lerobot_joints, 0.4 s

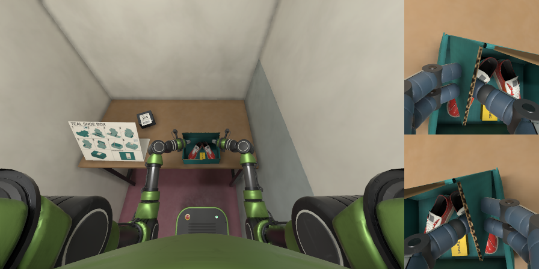R joints -1 -7 107 57 -68 77, 541 -96 178, 57 22 -79, -1 -96 -28, 0, tips 0 1 142, 12 16 146, -12 19 145. L joints 0 -8 108 58 -68 76, 538 106 178, 57 -22 -79, 2 -96 28, 0, tips 0 -1 142, 12 -17 145, -12 -18 145. Torso joints 749. Base. Head 0 57. Camera 100 0 942, 54 0 -84, 0 -100 0
{"right_j1.pos": -1.2, "right_j2.pos": -7.3, "right_j3.pos": 107.1, "right_j4.pos": 57.3, "right_j5.pos": -67.5, "right_j6.pos": 76.6, "right_grip.pos": 0, "right_thumb_x.pos": 0.0, "right_thumb_y.pos": 0.5, "right_thumb_z.pos": 142.0, "right_index_x.pos": 11.5, "right_index_y.pos": 16.2, "right_index_z.pos": 145.5, "right_middle_x.pos": -11.5, "right_middle_y.pos": 18.8, "right_middle_z.pos": 145.2, "left_j1.pos": 0.3, "left_j2.pos": -7.9, "left_j3.pos": 107.6, "left_j4.pos": 57.7, "left_j5.pos": -68.4, "left_j6.pos": 76.0, "left_grip.pos": 0, "left_thumb_x.pos": 0.0, "left_thumb_y.pos": -0.6, "left_thumb_z.pos": 142.0, "left_index_x.pos": 11.5, "left_index_y.pos": -17.1, "left_index_z.pos": 145.1, "left_middle_x.pos": -11.5, "left_middle_y.pos": -18.4, "left_middle_z.pos": 145.2, "t1.pos": 749.0, "forward.pos": 0.0, "left.pos": 0.0, "turn_left.pos": 0.0, "pan.pos": 0.0, "tilt.pos": 57.1}

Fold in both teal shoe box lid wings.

{"right_j1.pos": -1.1, "right_j2.pos": -14.8, "right_j3.pos": 102.4, "right_j4.pos": 68.4, "right_j5.pos": -56.9, "right_j6.pos": 53.1, "right_grip.pos": 0, "right_thumb_x.pos": 0.0, "right_thumb_y.pos": 6.6, "right_thumb_z.pos": 138.9, "right_index_x.pos": 11.5, "right_index_y.pos": 8.4, "right_index_z.pos": 143.5, "right_middle_x.pos": -11.5, "right_middle_y.pos": 13.6, "right_middle_z.pos": 143.6, "left_j1.pos": 0.7, "left_j2.pos": -15.4, "left_j3.pos": 102.7, "left_j4.pos": 68.9, "left_j5.pos": -58.0, "left_j6.pos": 52.3, "left_grip.pos": 0, "left_thumb_x.pos": 0.0, "left_thumb_y.pos": -6.7, "left_thumb_z.pos": 139.0, "left_index_x.pos": 11.5, "left_index_y.pos": -9.3, "left_index_z.pos": 143.2, "left_middle_x.pos": -11.5, "left_middle_y.pos": -14.0, "left_middle_z.pos": 143.3, "t1.pos": 748.6, "forward.pos": 0.1, "left.pos": 0.2, "turn_left.pos": 0.0, "pan.pos": -0.1, "tilt.pos": 57.1}
